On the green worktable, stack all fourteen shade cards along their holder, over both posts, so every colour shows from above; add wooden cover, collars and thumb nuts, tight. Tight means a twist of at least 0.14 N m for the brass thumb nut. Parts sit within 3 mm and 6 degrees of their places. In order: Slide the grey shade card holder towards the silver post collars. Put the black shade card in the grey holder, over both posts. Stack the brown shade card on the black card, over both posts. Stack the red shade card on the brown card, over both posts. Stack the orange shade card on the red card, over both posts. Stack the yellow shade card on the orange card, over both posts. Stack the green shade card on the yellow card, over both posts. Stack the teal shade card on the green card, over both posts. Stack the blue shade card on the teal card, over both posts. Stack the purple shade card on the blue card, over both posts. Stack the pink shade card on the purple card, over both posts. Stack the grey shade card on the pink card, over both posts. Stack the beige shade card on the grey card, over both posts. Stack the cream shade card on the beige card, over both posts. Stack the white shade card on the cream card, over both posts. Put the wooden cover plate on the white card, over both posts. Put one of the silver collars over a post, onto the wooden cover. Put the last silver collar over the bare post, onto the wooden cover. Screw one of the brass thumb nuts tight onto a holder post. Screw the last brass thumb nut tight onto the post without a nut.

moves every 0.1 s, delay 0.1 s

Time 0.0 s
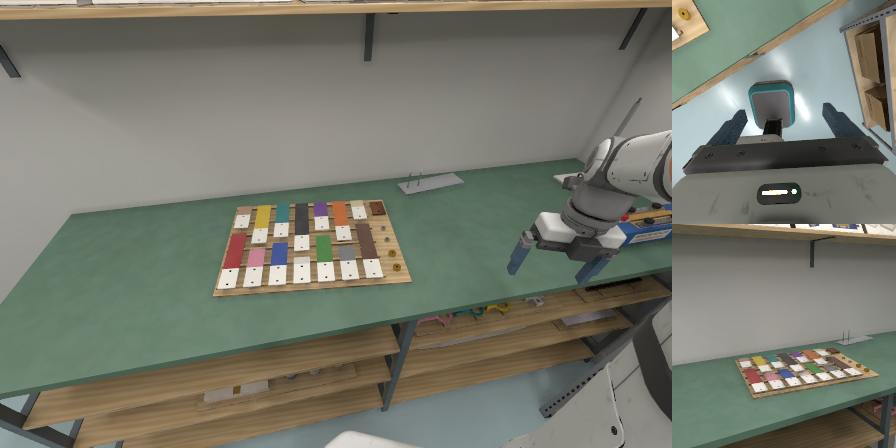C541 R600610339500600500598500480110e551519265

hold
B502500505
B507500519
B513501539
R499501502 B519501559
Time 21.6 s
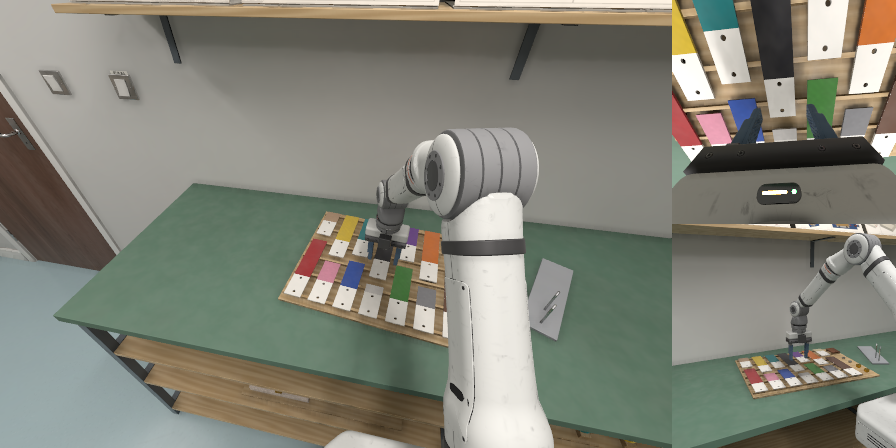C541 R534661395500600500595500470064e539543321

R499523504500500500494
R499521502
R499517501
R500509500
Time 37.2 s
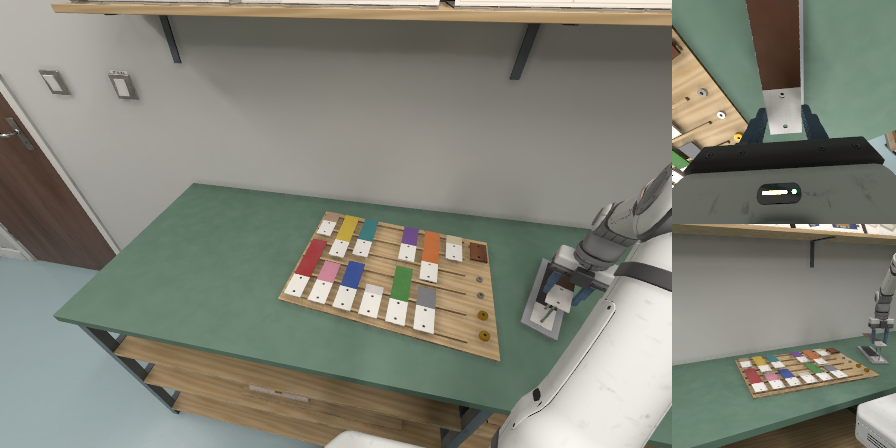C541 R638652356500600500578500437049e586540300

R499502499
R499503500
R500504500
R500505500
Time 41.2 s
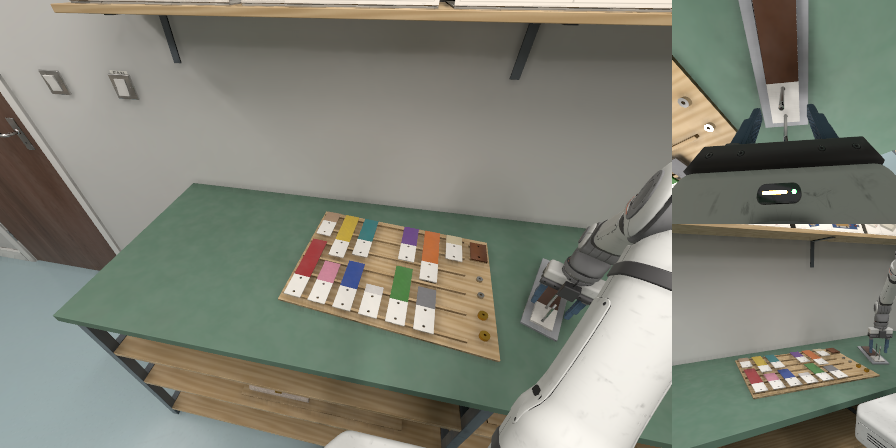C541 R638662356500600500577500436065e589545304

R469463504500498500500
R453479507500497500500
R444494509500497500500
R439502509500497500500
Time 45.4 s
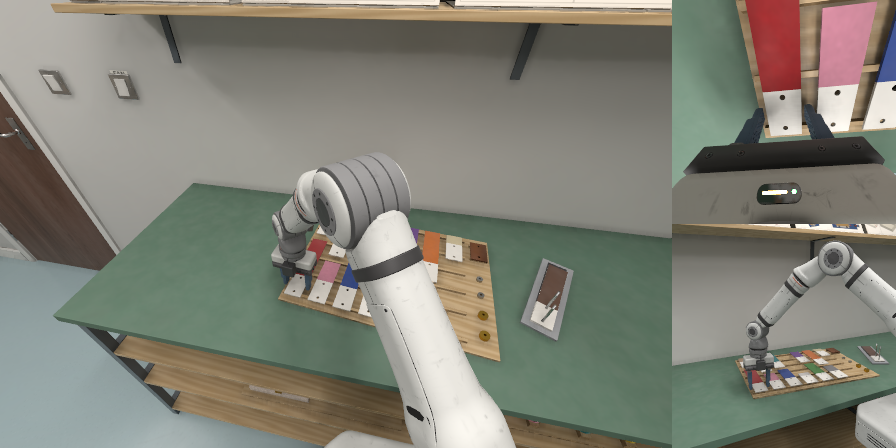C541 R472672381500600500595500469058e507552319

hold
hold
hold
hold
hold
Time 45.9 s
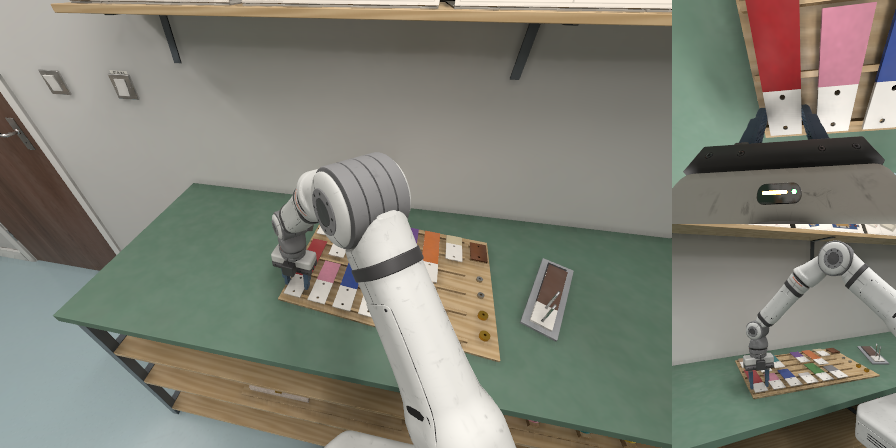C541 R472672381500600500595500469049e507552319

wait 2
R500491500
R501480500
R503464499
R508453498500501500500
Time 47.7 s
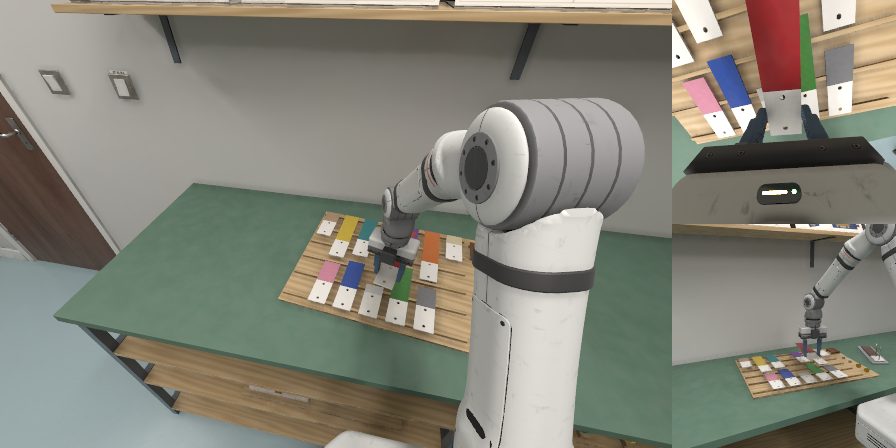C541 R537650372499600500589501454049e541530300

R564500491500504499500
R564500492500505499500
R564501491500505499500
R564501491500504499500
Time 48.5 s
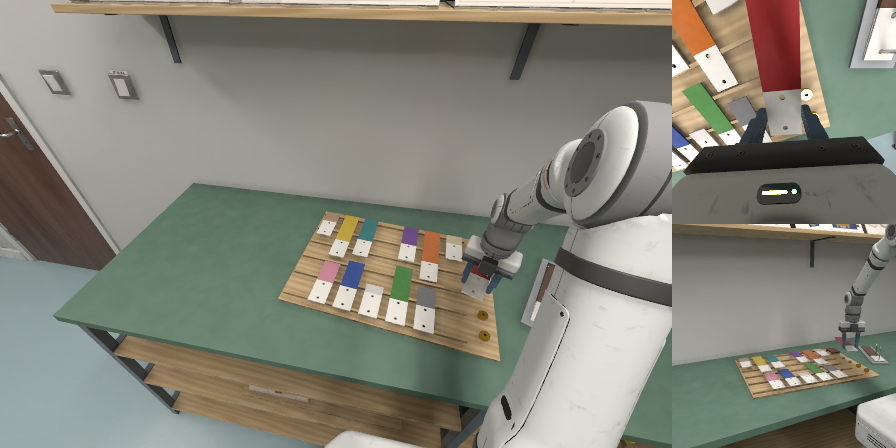C541 R592650363499600500582501443049e563530298

R565500492500504499500
R564501492500503499500
R560502492500503499500
R554502493
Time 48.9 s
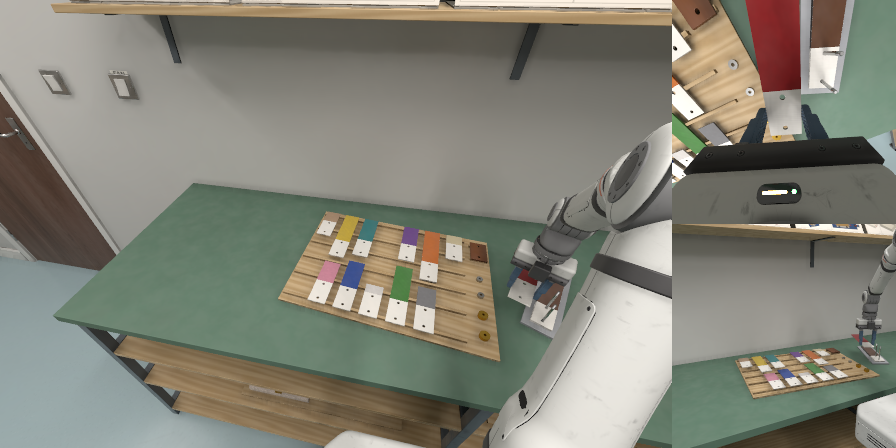C541 R619651359499600501579501439049e576535298

R541503495500501499500
R526504497500501499500
R512502499
R504500500
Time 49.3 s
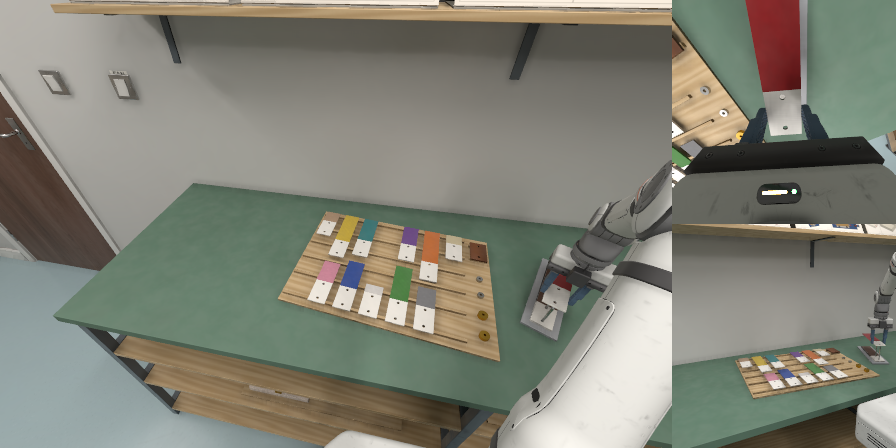C541 R637652356500600500578500437049e585539299

hold
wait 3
R500501500
R500502500
R500504500
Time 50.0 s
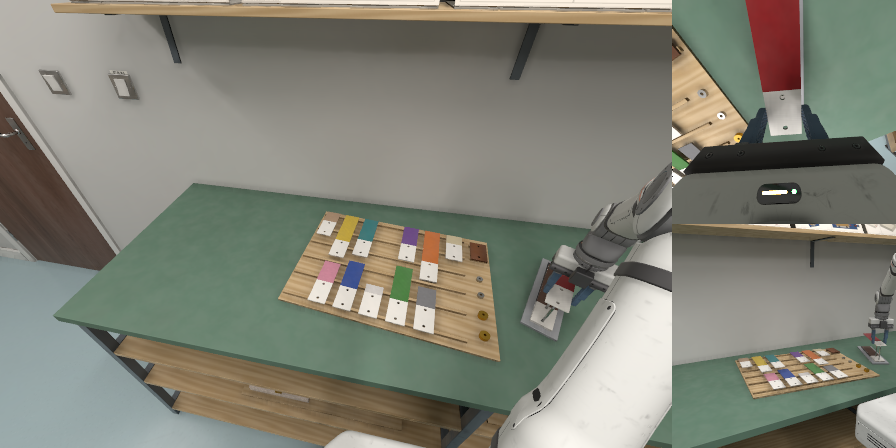C541 R638652357500600500577500437049e585540300

R500505500
R500505500
R500504500
R500504500
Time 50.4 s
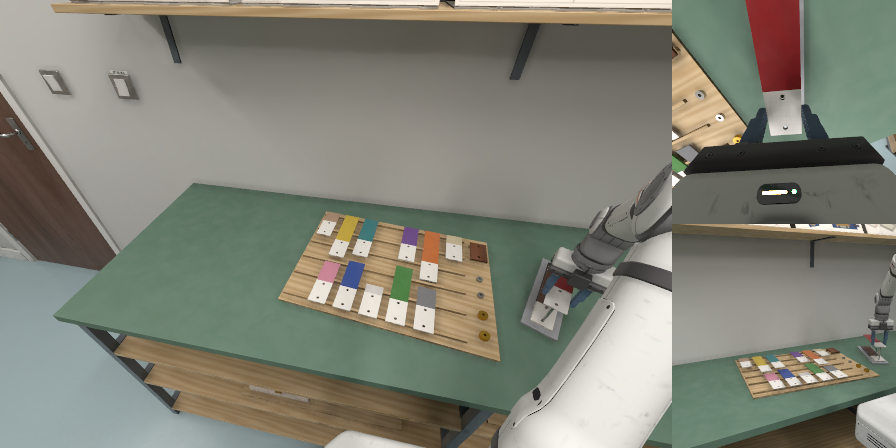C541 R638654357500600500577500437049e586541300

R500505500
R500505500
R500505500
R500504500
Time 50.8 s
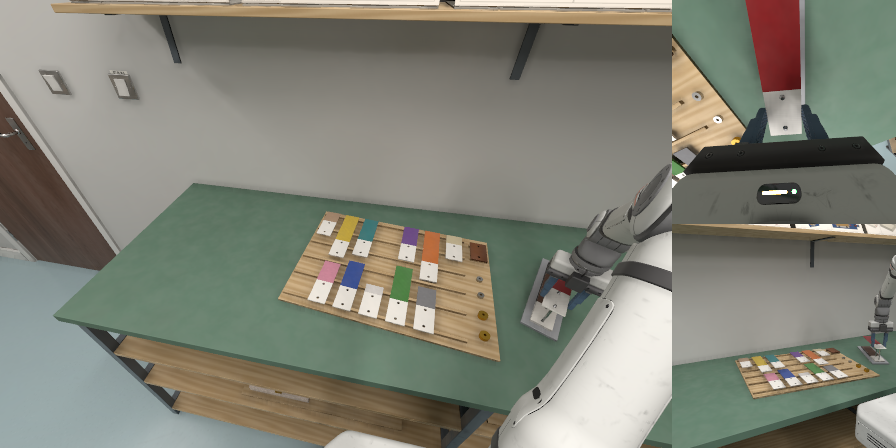C541 R638656357500600500577500437049e587541301

R500504500
hold
R500501500
hold
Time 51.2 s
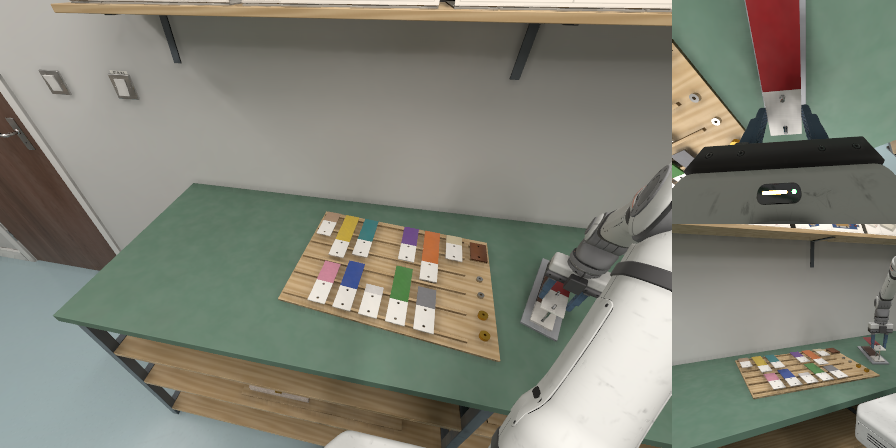C541 R638658357500600500578500437049e587542302

hold
R500506500
R500513500
R500522500
R500527500
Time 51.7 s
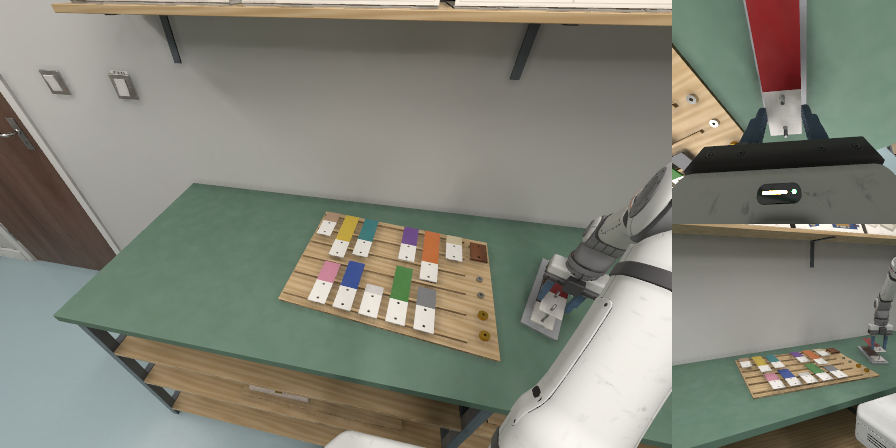C541 R638661357500600500578500437049e588543303

R500524500
R500517500
R500508499500500500500
hold
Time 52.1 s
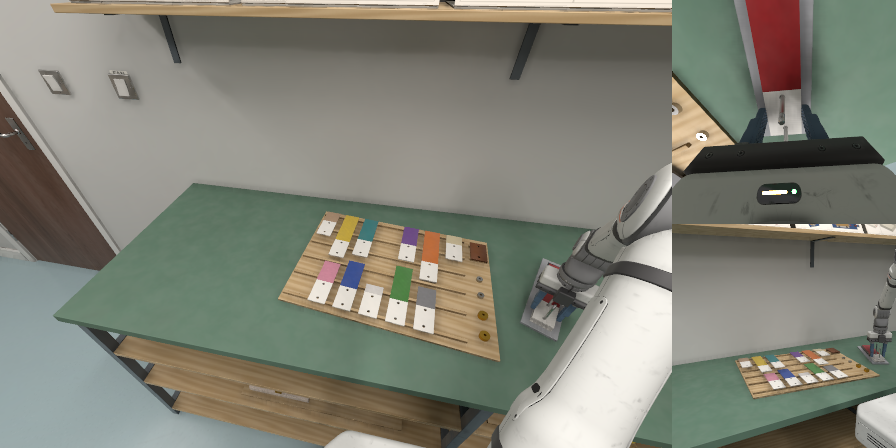C541 R638671357500600500578500437049e591548306

R500500500
hold
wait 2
R500499500500500500514
R500499500500500500513
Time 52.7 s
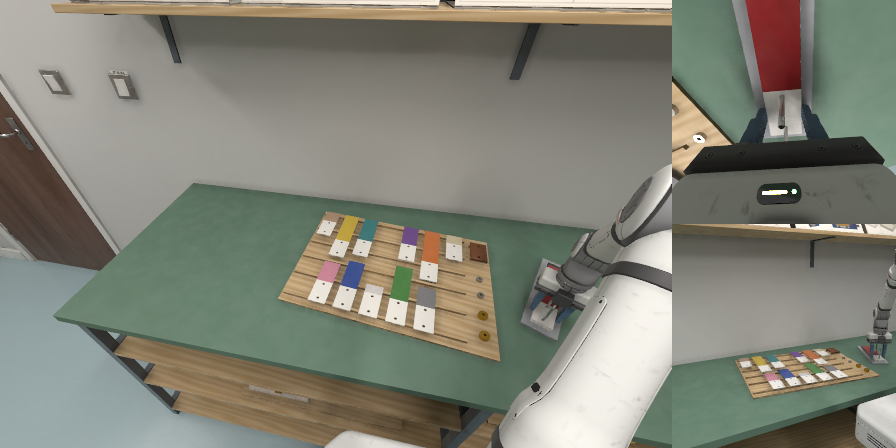C541 R638672357500600500578500437049e592548306

hold
hold
hold
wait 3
R500492499500500500503
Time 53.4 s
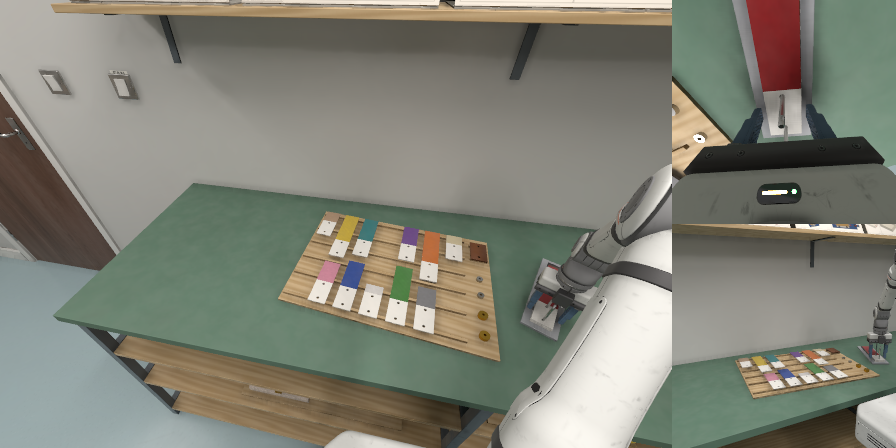C541 R638671357500600500578500437062e592548306

R500481499
R500464500
R497454501
R483457509500497500500
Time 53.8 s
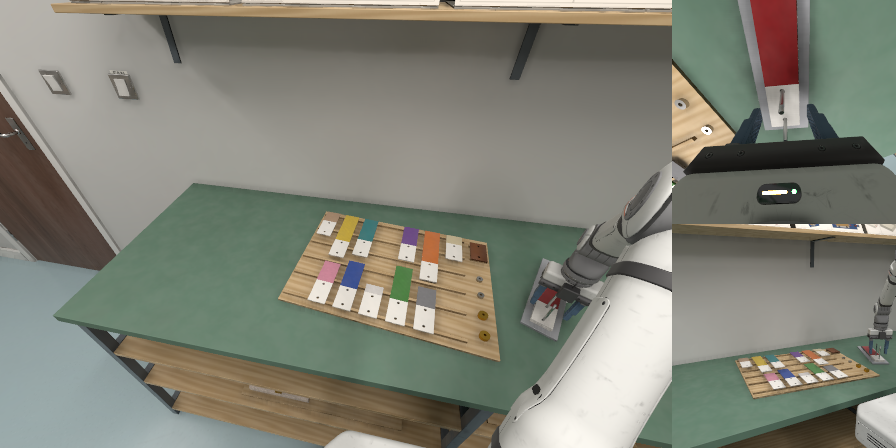C541 R638663357500600500578500437065e589544303

R467469518500494500500
R454486526499492500500
R448499529500492501500
R445506530500491501500
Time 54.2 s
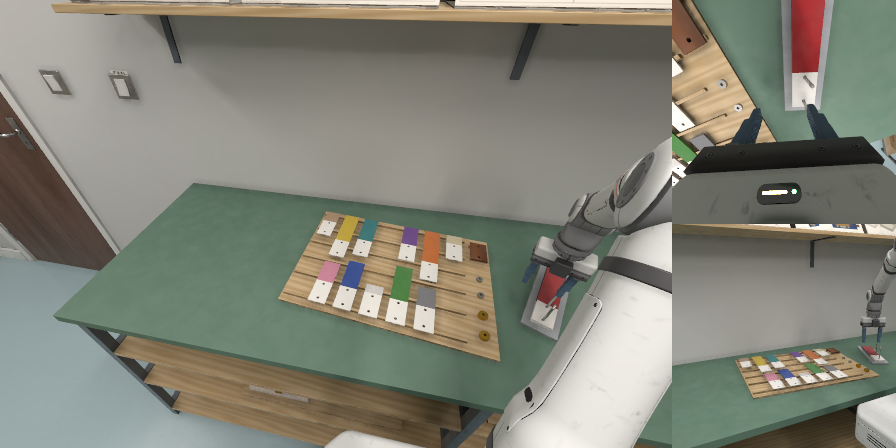C541 R626650364501600500582499443065e579538302

R445506530500491500500
R444506530500491500500
R445507530500491501500
R446511530500491501500
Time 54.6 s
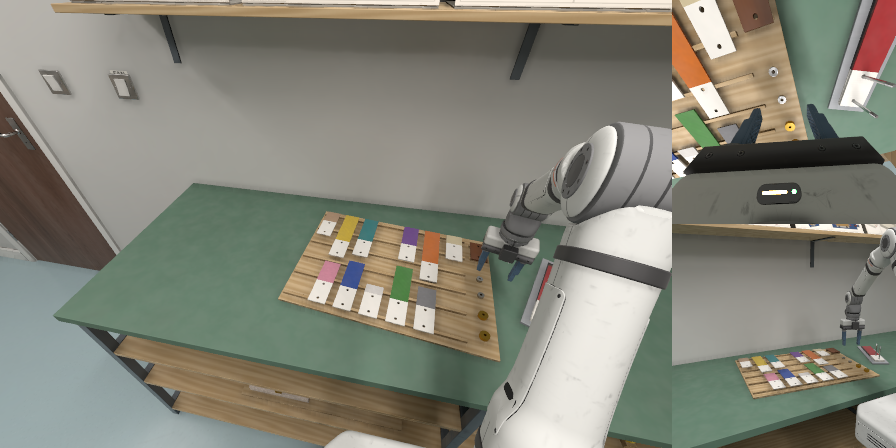C541 R602652376501600500589499454065e569538308

R447515529500492501500
R452520527501493500500
R459524523501494500500
R470521516500496501500
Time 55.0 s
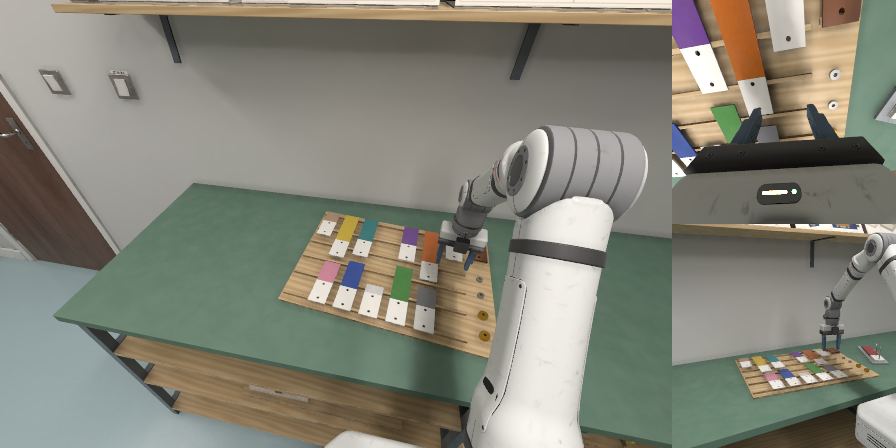C541 R580659389501600500594499465065e560542317

R481515510500497501500
R492507505
hold
hold
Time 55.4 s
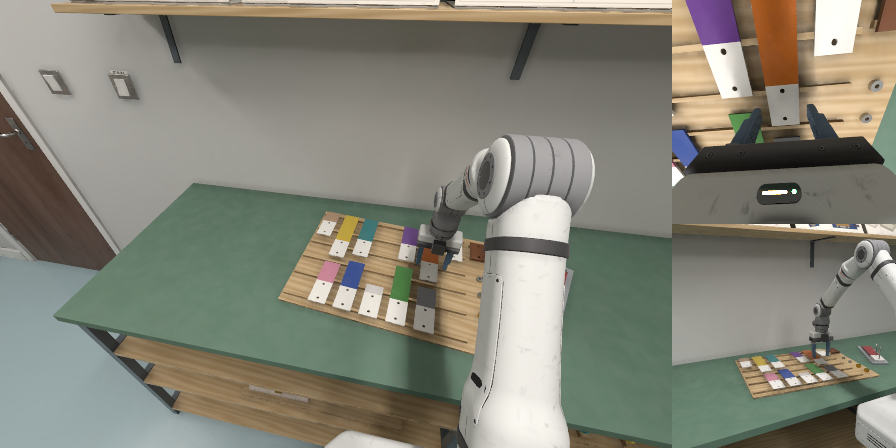C541 R571666394500600500595500470065e557547323

hold
hold
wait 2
R500506499
R500512499500500500493
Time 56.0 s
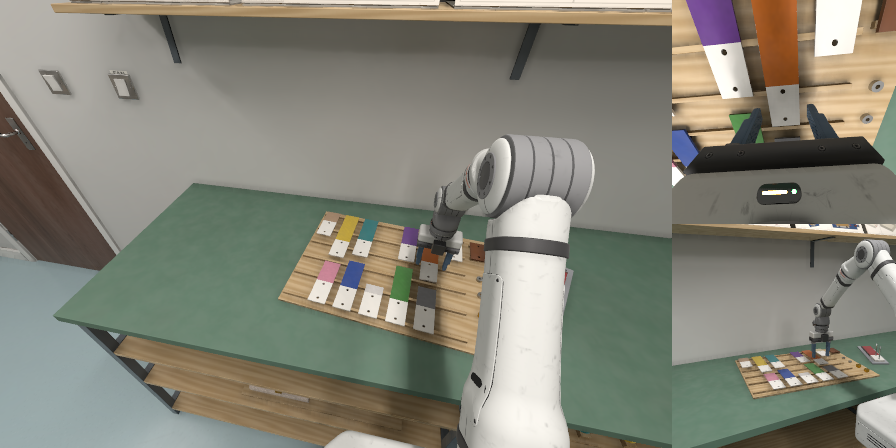C541 R571666394500600500595500469065e557547323

R500515499
R500513500
R500508499
hold
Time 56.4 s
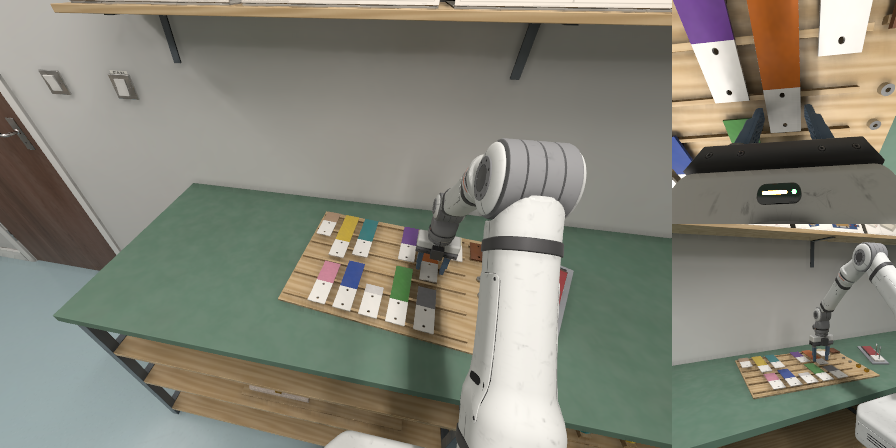C541 R571671394500600500595500469058e557549325

hold
R500499500501500500480
hold
hold
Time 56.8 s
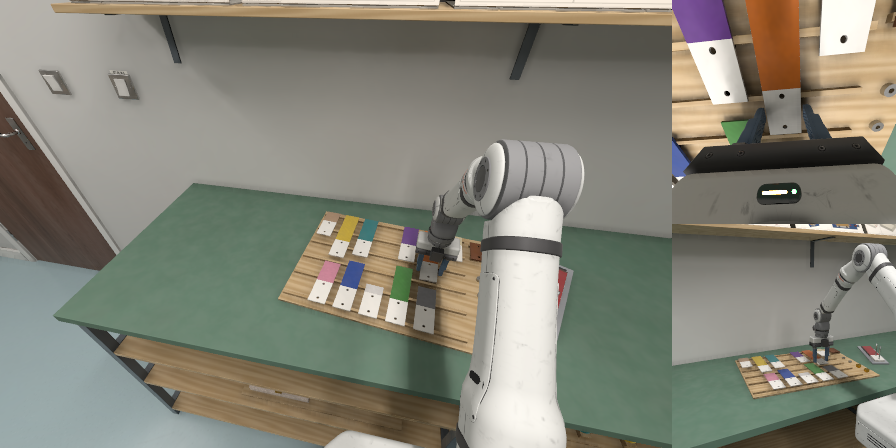C541 R571672394500600500595500469050e557549325

hold
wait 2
R500492500
R500482500
R501467499500501500500
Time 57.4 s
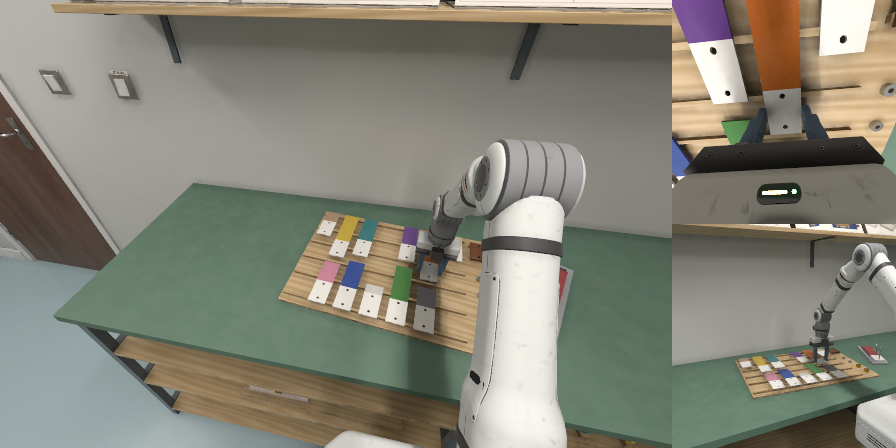C541 R571671393500600500595500469049e557549325

R504457497500503500500
R518457489500506500500
R534465481499508500500
R546481475499508500500
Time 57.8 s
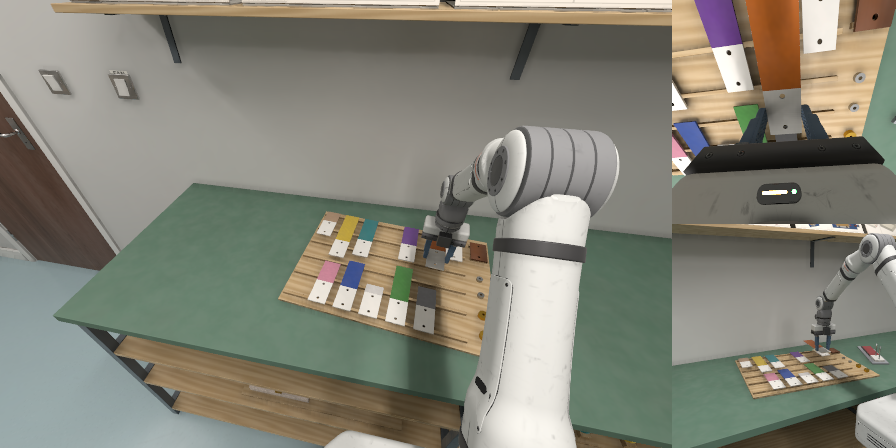C541 R574655392500600501594500465049e557541317

R551494472500508500500
R552501471500508500500
R553501471500509499500
R553501471500509499500
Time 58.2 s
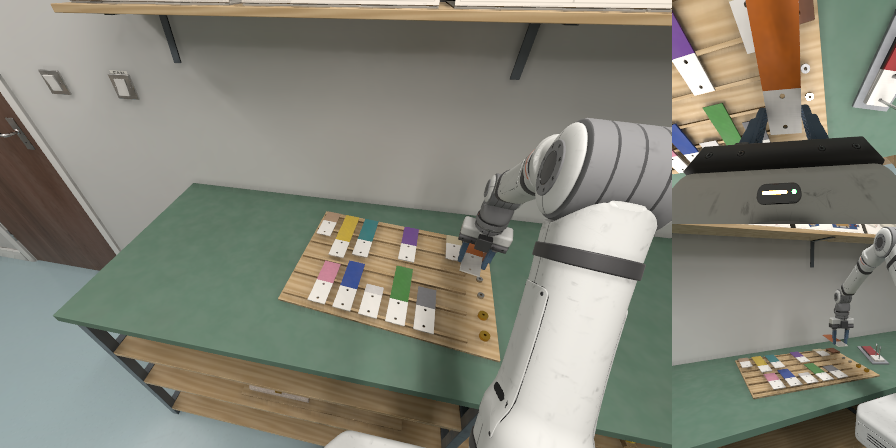C541 R595650380499600500589501454049e566537309

R553500471500508499500
R553500470499507499500
R552501471499507500500
R548502474500506500500
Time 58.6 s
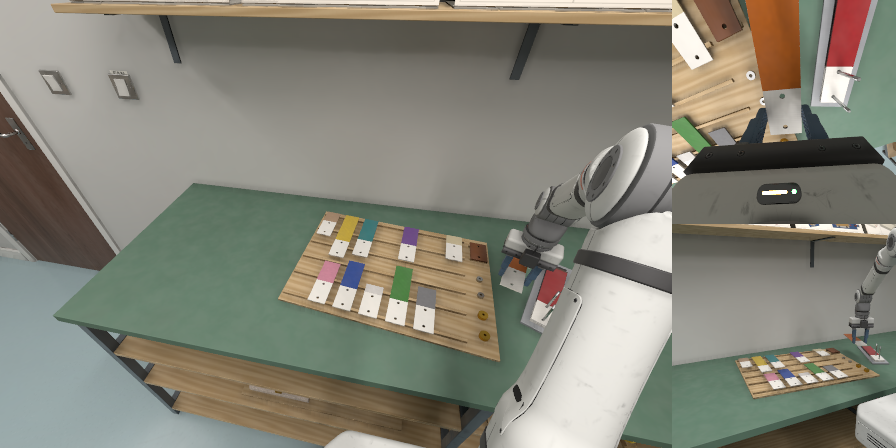C541 R618650368500600500583500444049e575537303

R543503477500505499500
R531504483500503499500
R520503489500502499500
R510501495
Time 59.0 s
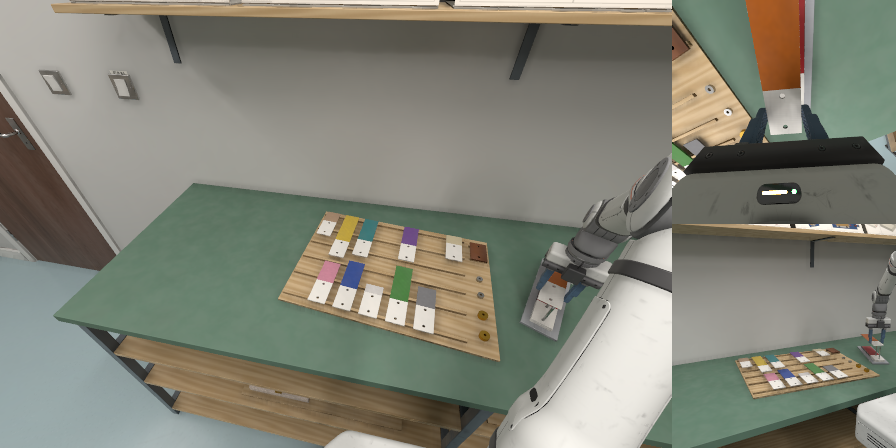C541 R635652358500600500578500438049e584539300

hold
R500500500
hold
hold
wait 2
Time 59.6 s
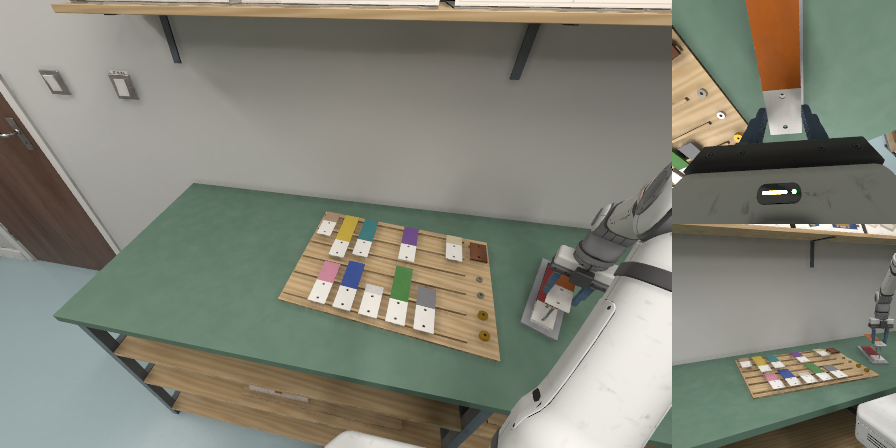C541 R638652356500600500578500437049e585540300

R500501500
R500502500
R499504500
R499505500
R500505500
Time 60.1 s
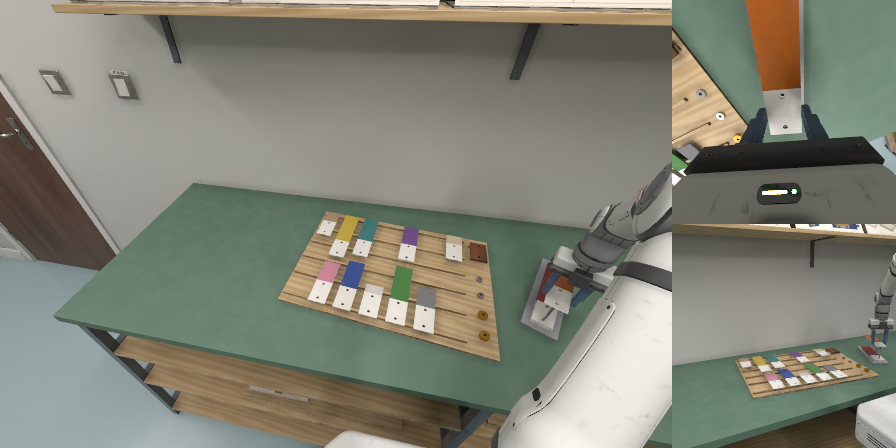C541 R638653356500600500578500437049e586540300

R500504500
R500504500
R500505500
R500505500
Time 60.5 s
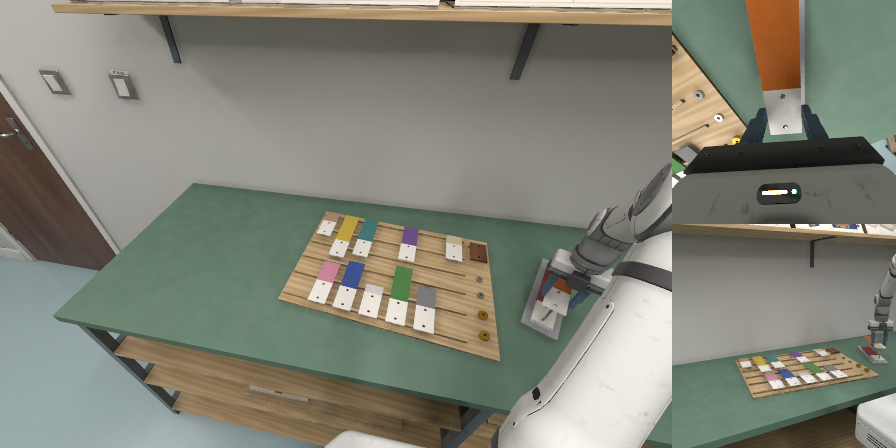C541 R638655356500600500578500437049e586541301

R500504500
R500504500
R500504500
R500503500
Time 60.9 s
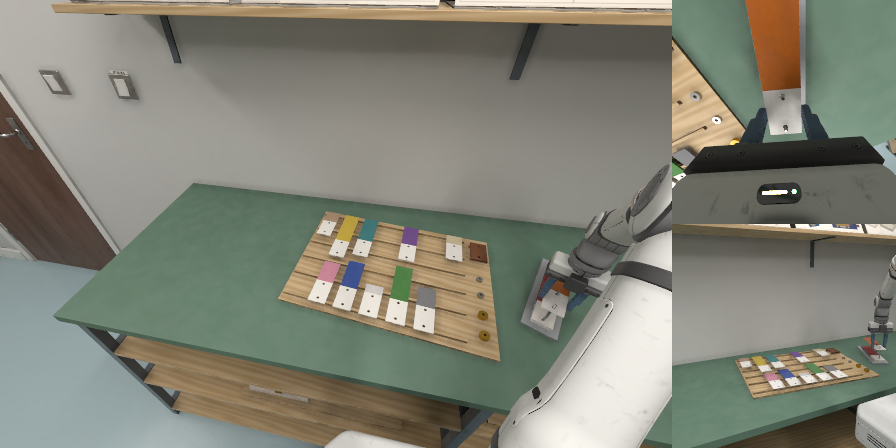C541 R638658356500600500578500437049e587542301

hold
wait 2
R500505500
R500512500
R500521500
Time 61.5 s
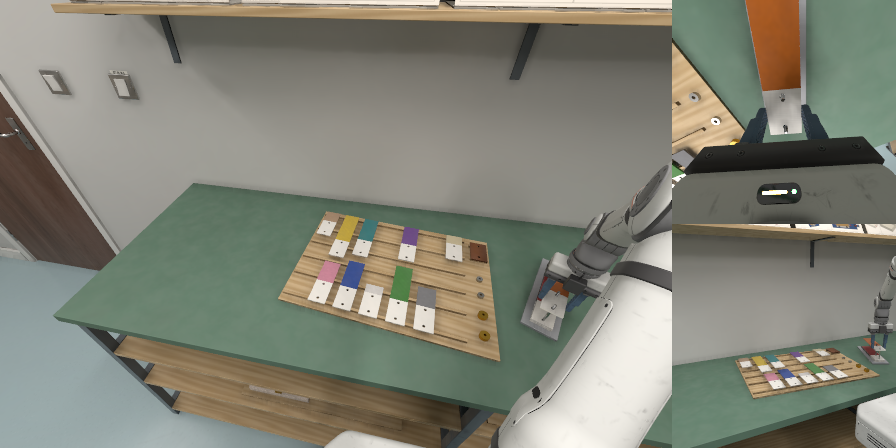C541 R638659357500600500578500437049e587542302

R501525500
R500522500
R500515499
R500508499
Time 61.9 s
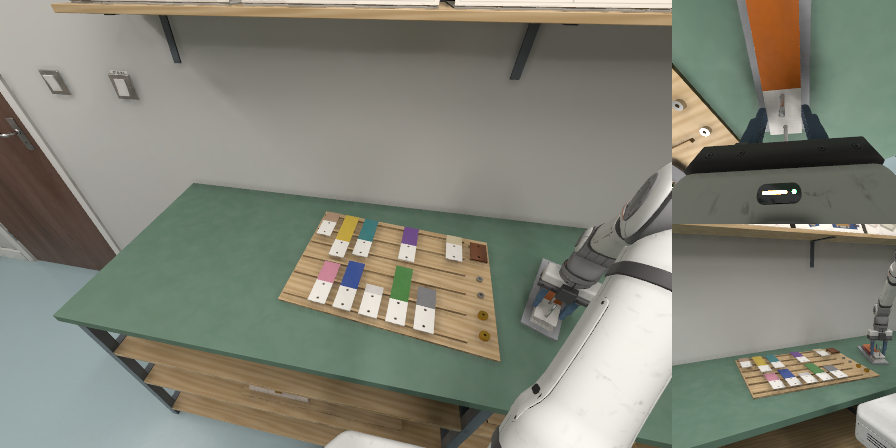C541 R638668356500600500578500437049e590546305

hold
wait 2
R500499500500500500514
R500499500500500500513
hold
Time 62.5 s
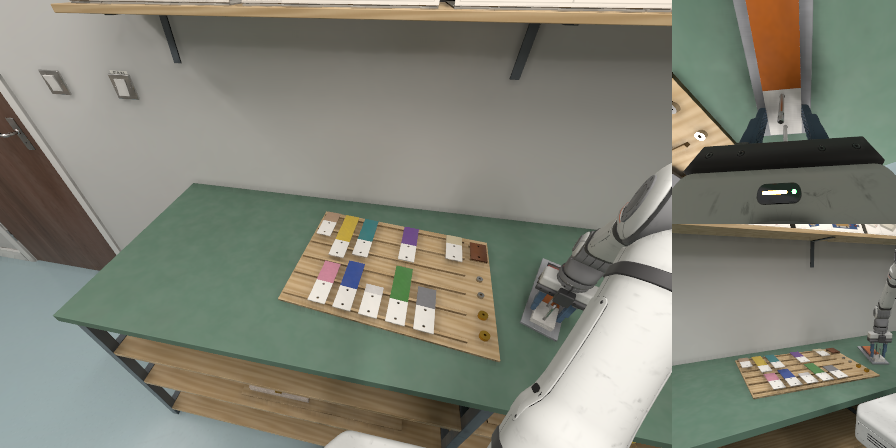C541 R638670356500600500578500437049e591547306

hold
hold
hold
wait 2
R500491500500500500503
